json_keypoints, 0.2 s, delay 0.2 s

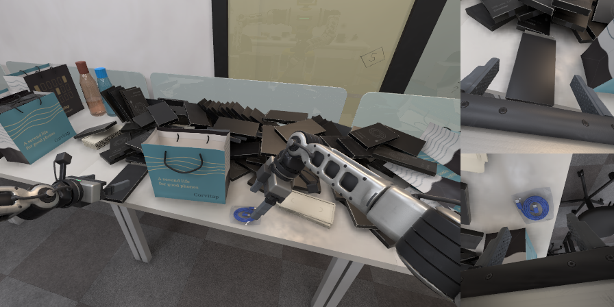R 549 67 67, -9 46 -88, -98 -20 -1, 86. L 510 514 67, 87 4 -49, 5 -100 0, 110. Camera 125 23 524, 79 22 -58, 26 -96 0
{"right": {"points": [559.4, 12.6, 173.1, 600.5, 78.2, 67.2, 496.7, 56.7, 66.6]}, "left": {"points": [405.6, 508.9, 125.9, 513.0, 449.2, 66.5, 506.7, 579.0, 66.8]}}

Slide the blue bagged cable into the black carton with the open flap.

{"right": {"points": [560.2, 11.8, 129.9, 601.9, 77.1, 24.1, 497.9, 56.4, 23.5]}, "left": {"points": [407.2, 508.0, 82.8, 514.7, 448.2, 23.6, 508.3, 578.1, 23.7]}}
